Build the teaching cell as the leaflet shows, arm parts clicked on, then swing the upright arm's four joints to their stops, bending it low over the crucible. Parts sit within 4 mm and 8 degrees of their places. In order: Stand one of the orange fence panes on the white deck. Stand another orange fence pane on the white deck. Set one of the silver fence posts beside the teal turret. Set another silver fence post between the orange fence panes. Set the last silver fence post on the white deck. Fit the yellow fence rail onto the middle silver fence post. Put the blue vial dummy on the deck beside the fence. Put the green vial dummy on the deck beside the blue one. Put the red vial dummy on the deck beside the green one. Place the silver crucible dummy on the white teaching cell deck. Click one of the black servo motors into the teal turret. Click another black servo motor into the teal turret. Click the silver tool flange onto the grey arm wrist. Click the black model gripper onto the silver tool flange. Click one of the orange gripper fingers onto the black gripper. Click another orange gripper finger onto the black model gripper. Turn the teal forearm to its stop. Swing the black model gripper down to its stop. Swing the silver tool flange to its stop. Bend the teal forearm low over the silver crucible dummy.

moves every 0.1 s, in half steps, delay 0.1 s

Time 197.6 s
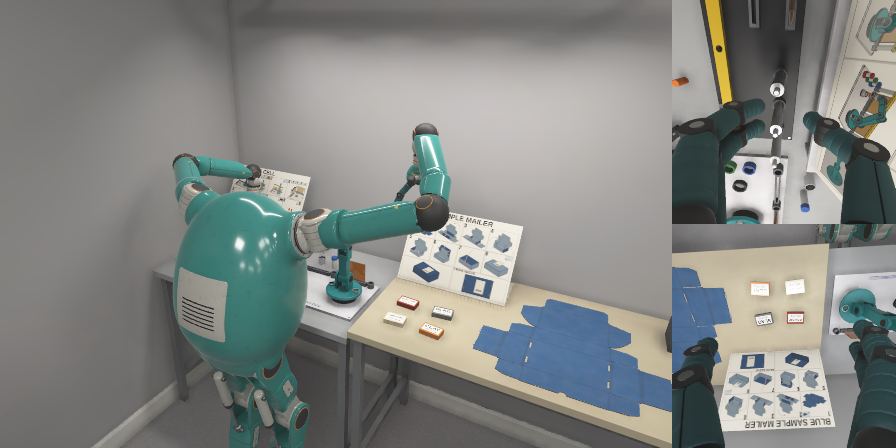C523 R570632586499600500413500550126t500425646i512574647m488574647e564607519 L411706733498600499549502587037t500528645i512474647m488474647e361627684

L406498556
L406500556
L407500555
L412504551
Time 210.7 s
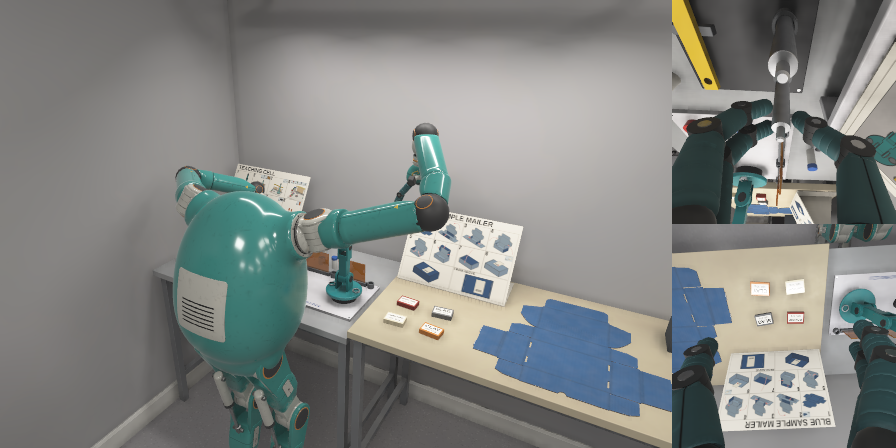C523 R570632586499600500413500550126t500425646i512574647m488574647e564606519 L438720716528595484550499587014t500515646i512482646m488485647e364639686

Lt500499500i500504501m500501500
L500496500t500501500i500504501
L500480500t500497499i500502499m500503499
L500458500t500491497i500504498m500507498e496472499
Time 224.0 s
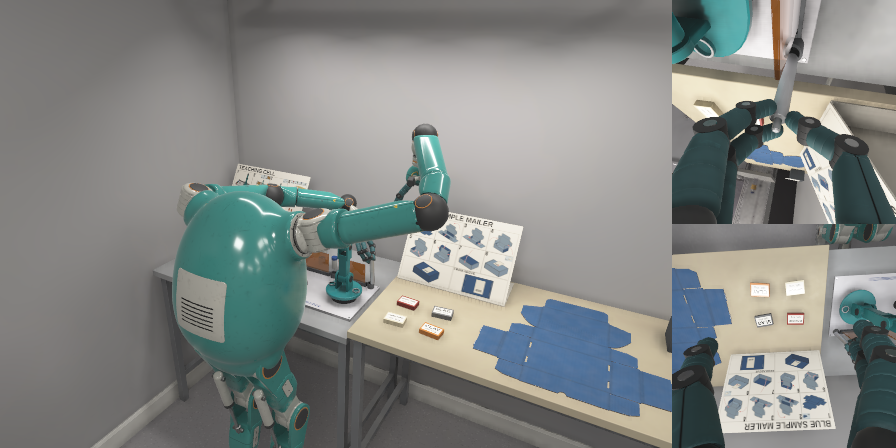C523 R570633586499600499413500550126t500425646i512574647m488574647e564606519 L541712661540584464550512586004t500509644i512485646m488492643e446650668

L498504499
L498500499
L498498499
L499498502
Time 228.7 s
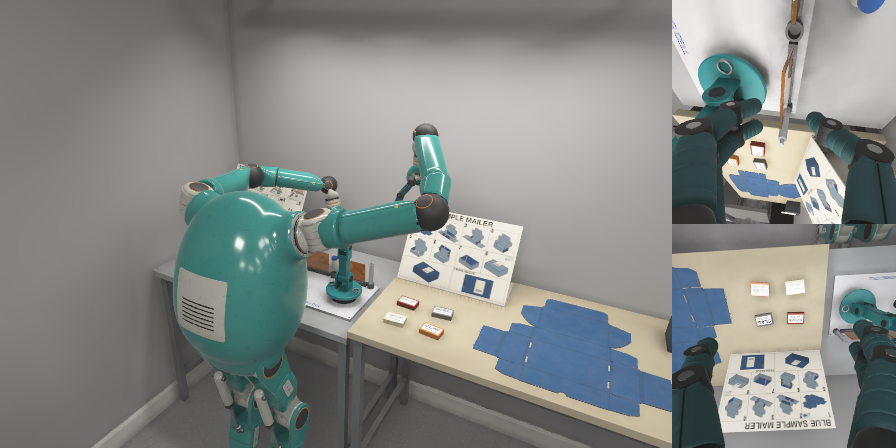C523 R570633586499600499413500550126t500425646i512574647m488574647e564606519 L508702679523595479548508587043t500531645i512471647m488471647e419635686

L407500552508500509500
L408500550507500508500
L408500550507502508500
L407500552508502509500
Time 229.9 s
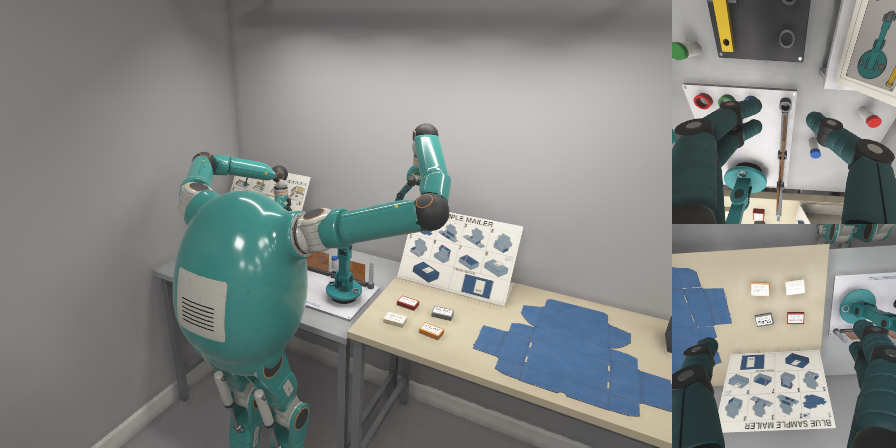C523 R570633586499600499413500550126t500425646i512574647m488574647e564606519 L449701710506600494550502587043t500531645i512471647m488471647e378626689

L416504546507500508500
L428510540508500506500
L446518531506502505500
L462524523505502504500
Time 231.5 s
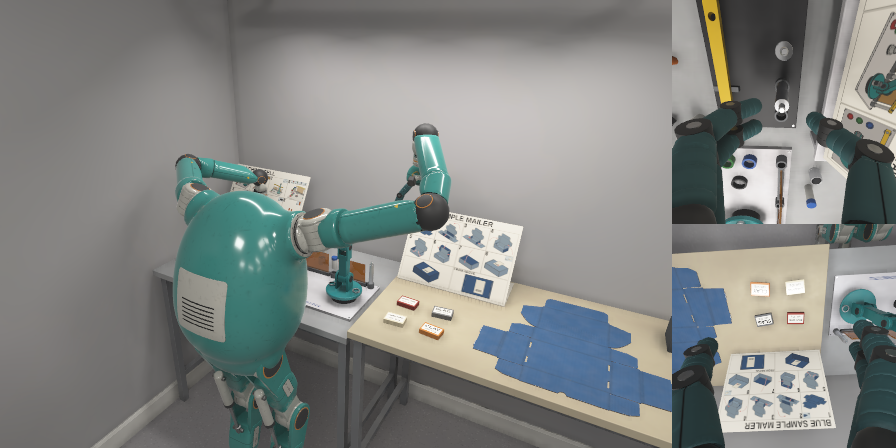C523 R570633586499600499413500550126t500425646i512574647m488574647e564606519 L425709723499600502550499586043t500531645i512471647m488471647e365628686

L500528503
L502540501t500496500i500506500m500505500
L500540503t500496500i500506500m500505500
L500536500t500496500i500506500m500505500
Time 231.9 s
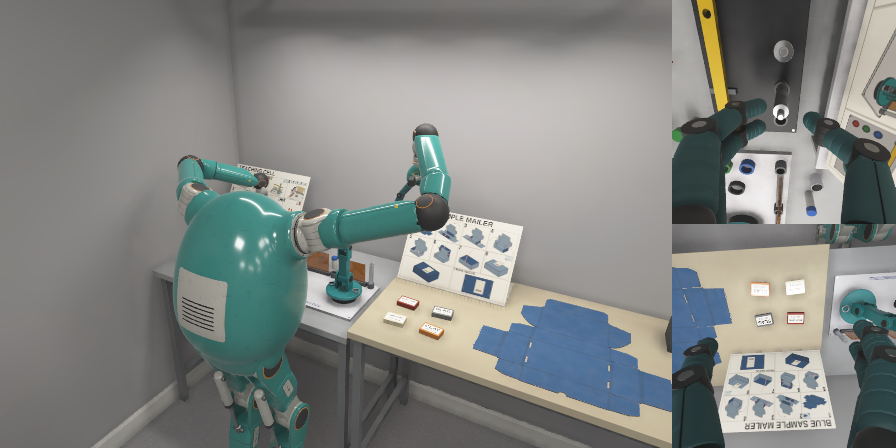C523 R570633586499600499413500550126t500425646i512574647m488574647e564606519 L425714724498600501550500587034t500527645i512476647m488475646e367629687

L500526500t500496500i500506500m500505500
L500514500t500496500i500506499m500505500
Lt500496500i500506499m500505500
Lt500496500i500506500m500505500
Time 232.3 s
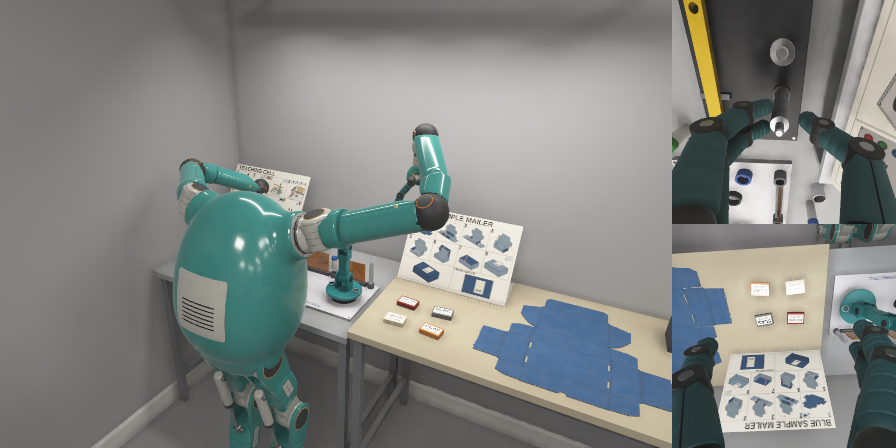C523 R570632586499600499413500550126t500425646i512574647m488574647e564606519 L425720724498600501550500587022t500522645i512484647m488481647e368632687

Lt500496500m500505500
Lt500496500i500504500m500505500
Lt500496500i500505500m500505500
Lt500496500i500505500m500505500
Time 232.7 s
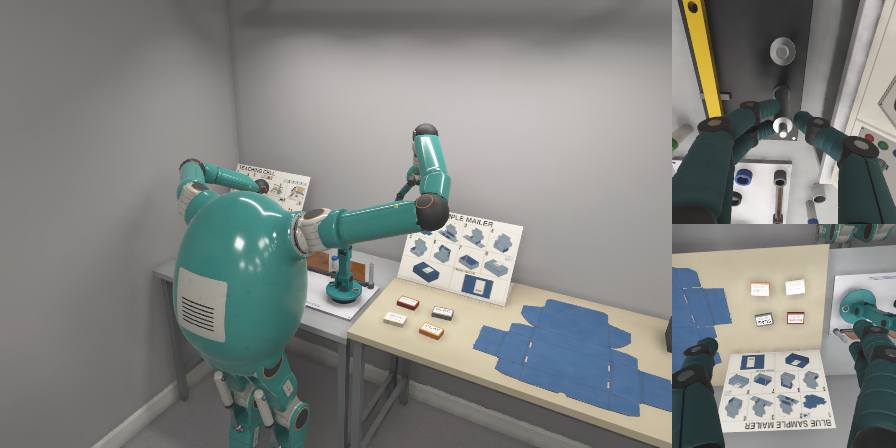C523 R570633586499600499413500550126t500425646i512574647m488574647e564606519 L425720724498600502550500587012t500517645i512489647m488487647e368632687

Lt500501500i500505500m500501500
Lt500497499i500502499m500503499
Lt500492497i500505497m500506497
Lt500489496i500505497m500507497
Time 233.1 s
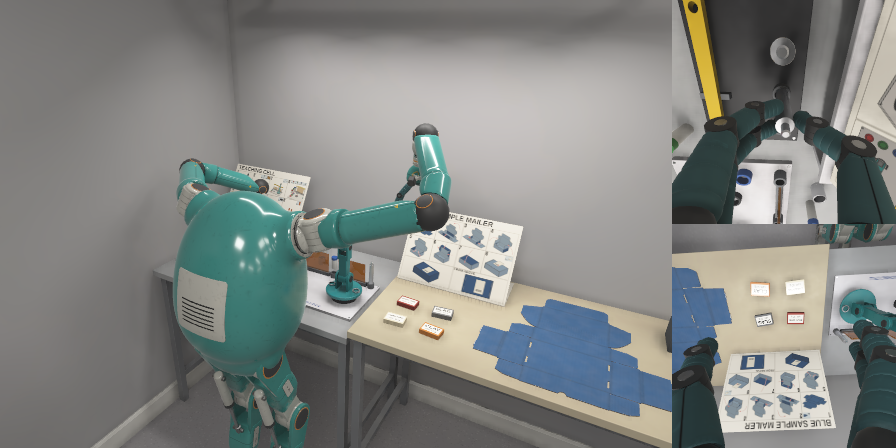C523 R570633586499600499413500550126t500425646i512574647m488574647e564606519 L425720723498600502550500587010t500517646i512492647m488488647e368632687

Lt500491496
L500492500t500491497m500507497
L500472500i500505498m500508497
L503450500
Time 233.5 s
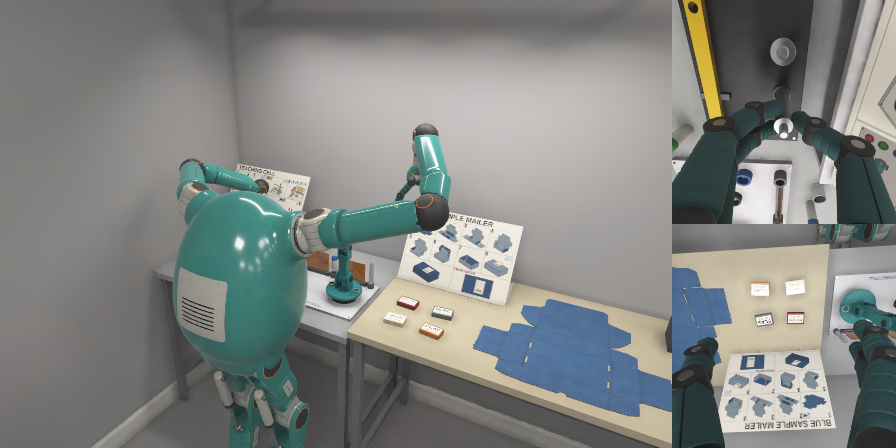C523 R570633586499600499413500550126t500425646i512574647m488574647e564606519 L425719723498600501550500587008t500515645i512492646m488488647e368632687

L508436496
L521430486t500490496i500506498m500509497
L546430473t500489495i500507497m500510496
L568434461t500488495i500508497m500511496
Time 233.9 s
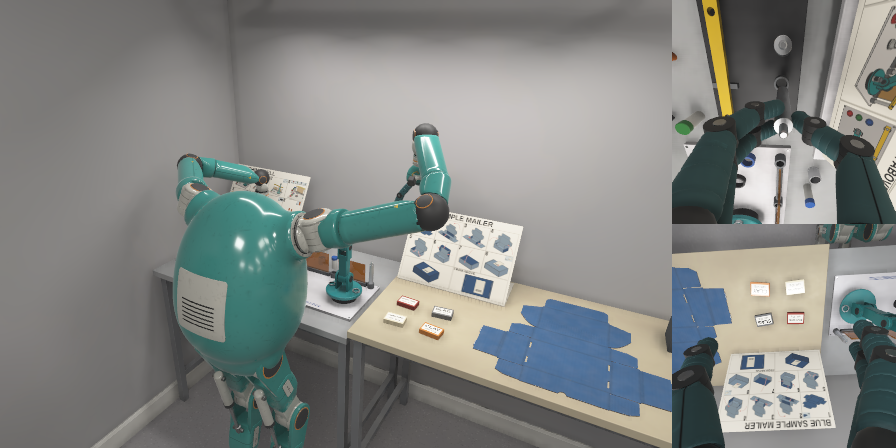C523 R570632586499600499413500550126t500425646i512574647m488574647e564606519 L427707722498600502550499587008t500515645i512492646m488488647e367627686

L582446452e553474510
L588456449499500502500
L590460449
L589462450
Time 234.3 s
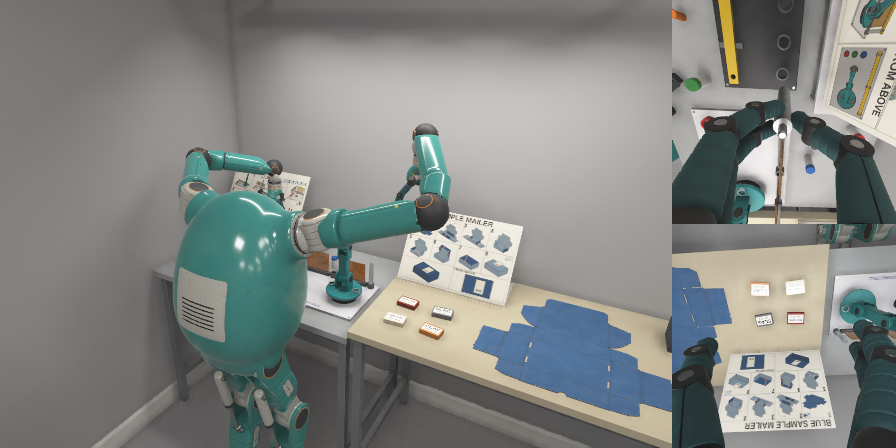C523 R570632586499600499413500550126t500425646i512574647m488574647e564606519 L447693712498600502549500587007t500514645i512493646m488488647e380621689

L589462450
L590464449
L590468449
L592474447497502500500
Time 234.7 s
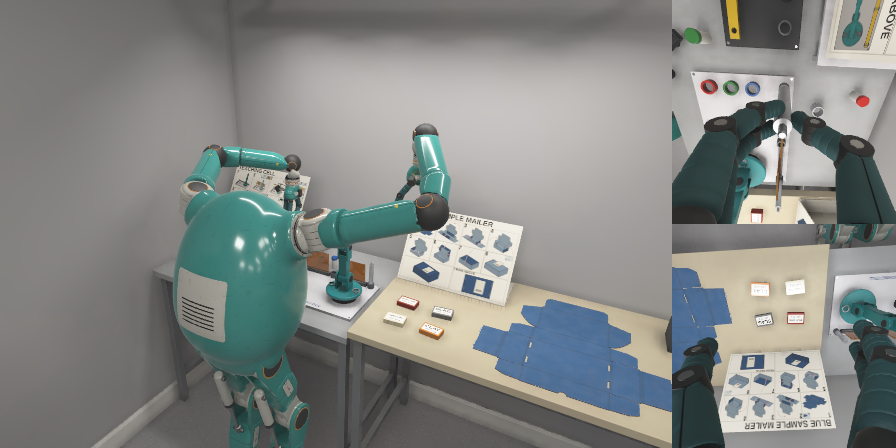C523 R570633586499600499413500550126t500425646i512574647m488574647e564606519 L466686701498600501549500587007t500514645i512493646m488488647e397618689

L594486447
L596498445
L594506447e594500474
L590520449e590508471
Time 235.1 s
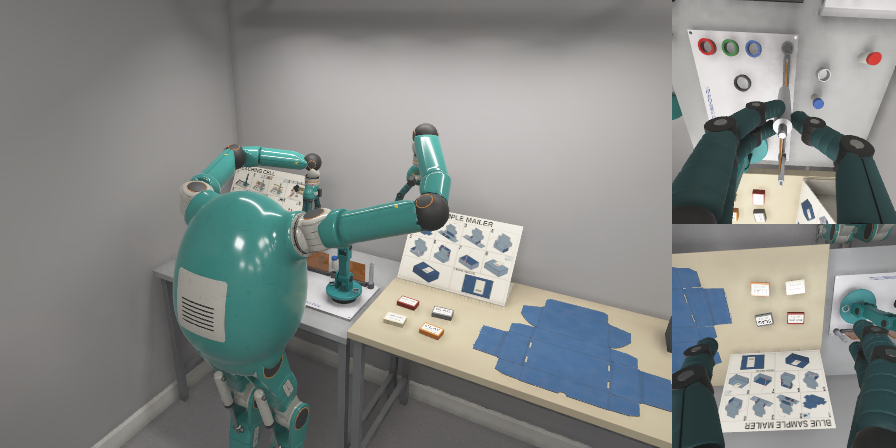C523 R570633586499600499413500550126t500425646i512574647m488574647e564606519 L487683689498600500550501587007t500514645i512493646m488488647e417618685

L580546456
L560570465
L539578479
L519580489i500506497m500512495
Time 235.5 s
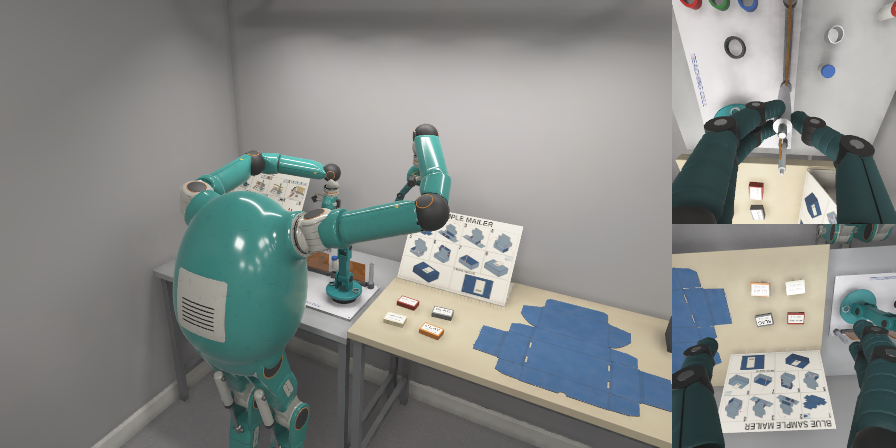C523 R570633586499600499413500550126t500425646i512574647m488574647e564606519 L503694681498600500550501586007t500514645i512493646m488488647e431626680

L509568495
L504552498
L502540501
L501530498
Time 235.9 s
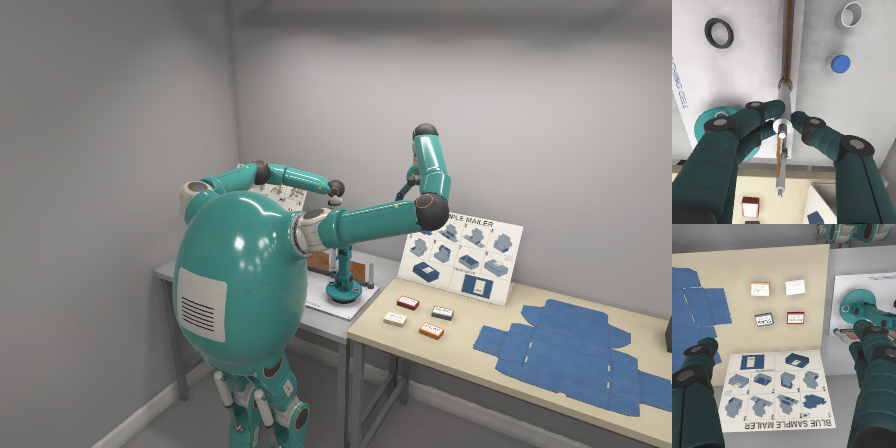C523 R570632586499600499413500550126t500425646i512574647m488574647e564606519 L505708680498600501550501586007t500514645i512493646m488488647e433633679

L500516500
hold
hold
L499502502498498496500
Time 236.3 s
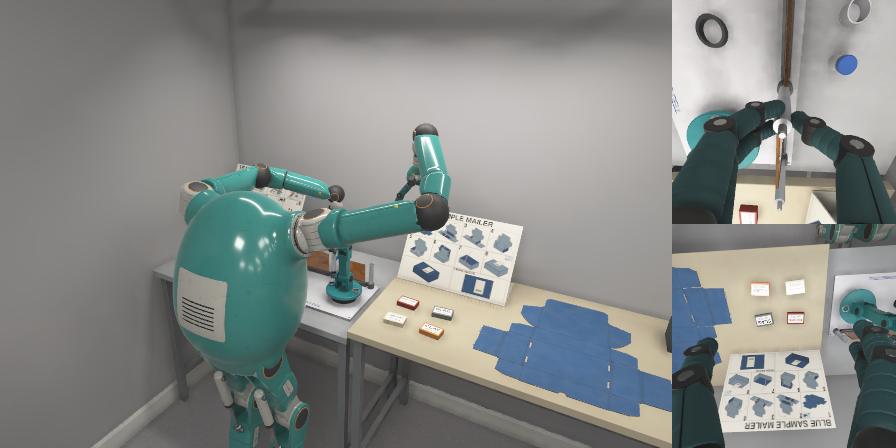C523 R570632586499600499413500550126t500425646i512574647m488574647e564606519 L505711680498600501550500586007t500514645i512493646m488488647e434634679

L498506503496498495500
L498510503
L500514500498500499500
L500516500
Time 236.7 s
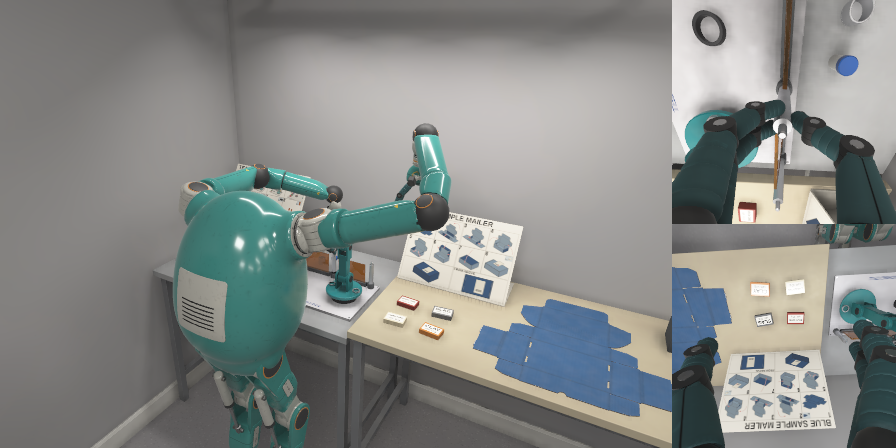C523 R570632586499600499413500550126t500425646i512574647m488574647e564606519 L504713681500600499550501587007t500514645i512493646m488488647e432636680

L500516500
L500516500
L500516500
L500516500
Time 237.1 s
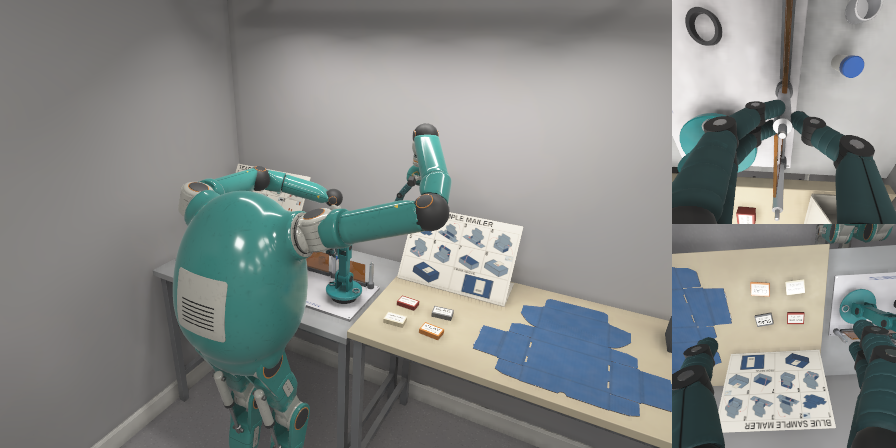C523 R570633586499600499413500550126t500425646i512574647m488574647e564606519 L504716681501600499550501587007t500514645i512493646m488488647e432638680

L500516500
L500510500
hold
hold
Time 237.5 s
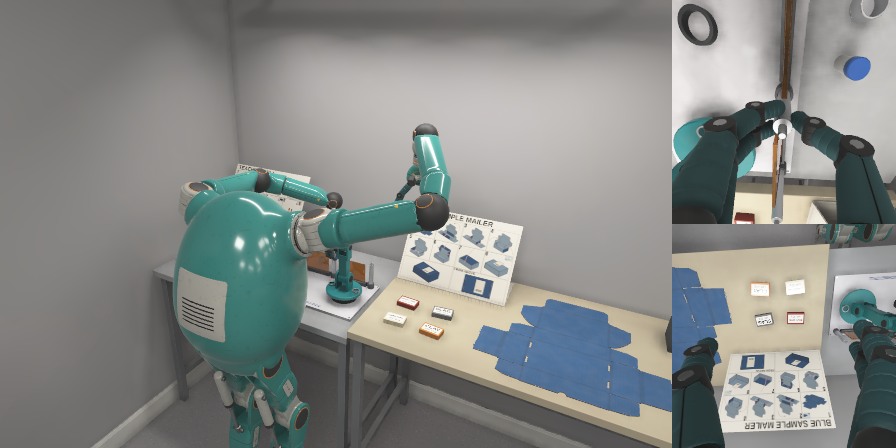C523 R570633586499600499413500550126t500425646i512574647m488574647e564606519 L504719681501600499550501587007t500514645i512493646m488488647e433639680

Lt500492497i500504499m500510496
L500500500t500497499i500501500m500503499
L500496500t500501500i500499500m500499500
L500492500t500502500i500498500m500498500
L500476500t500503500i500497500m500497500
L500458500t500504500i500496500m500496500
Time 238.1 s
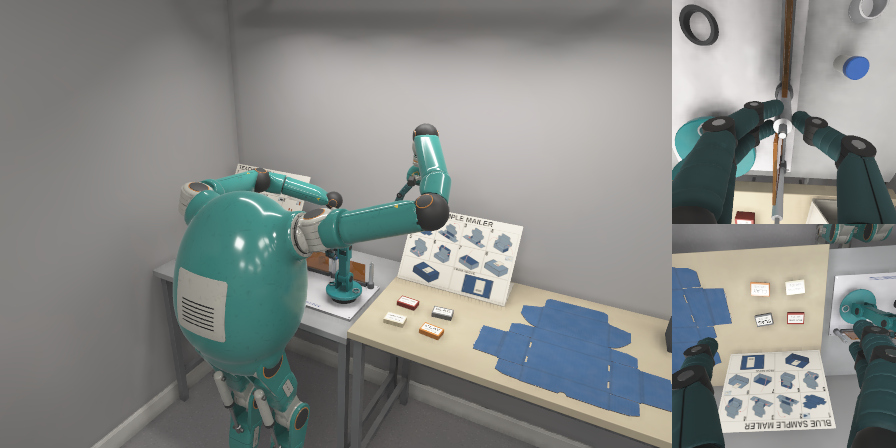C523 R570633586499600499413500550126t500425646i512574647m488574647e564606519 L504718681500600499550501587011t500517645i512491646m488486647e433639680

L496444502t500512500i500484500m500487499
L487440507t500513500i500481500m500485499
L459450524t500510500m500488500
L429464539m500494500
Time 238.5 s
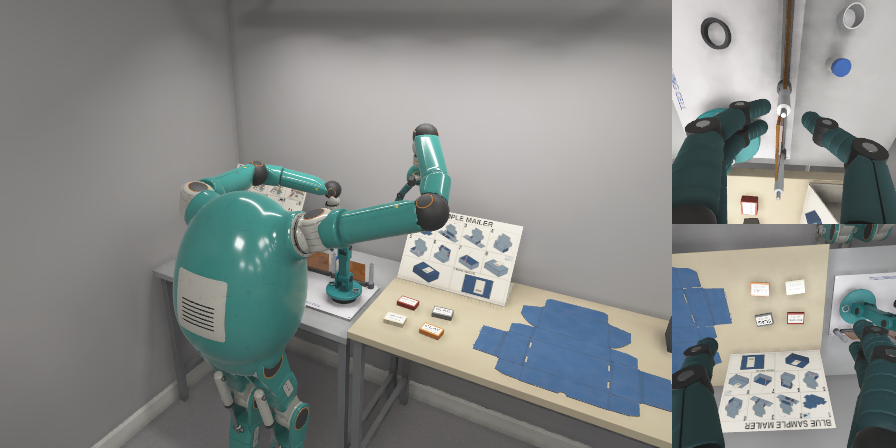C523 R570633586499600499413500550126t500425646i512574647m488574647e564606519 L501705683501600499550500587039t500529645i512474646m488473646e427631683

L411482550502500501500
L407492552
L408498550
L410498551
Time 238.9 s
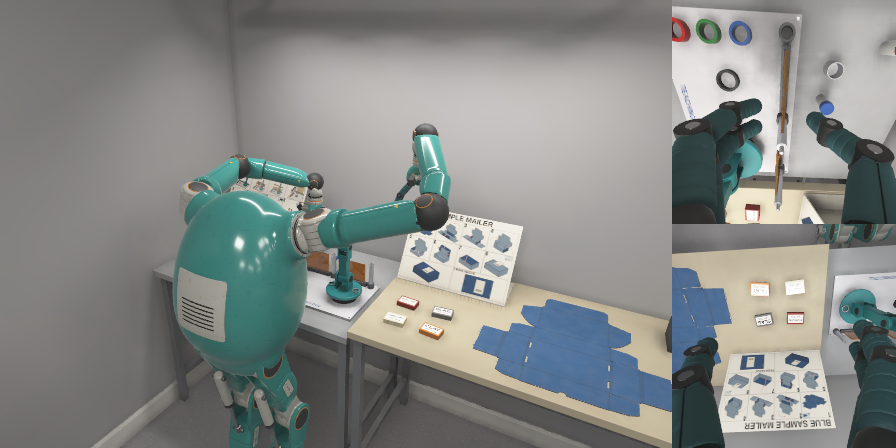C523 R570633586499600499413500550126t500425646i512574647m488574647e564606519 L481702693501600500549500587043t500531645i512471646m488471647e408628689

L410498551
L407498552502500501500e421486504
L410498551e422484500
L410498551
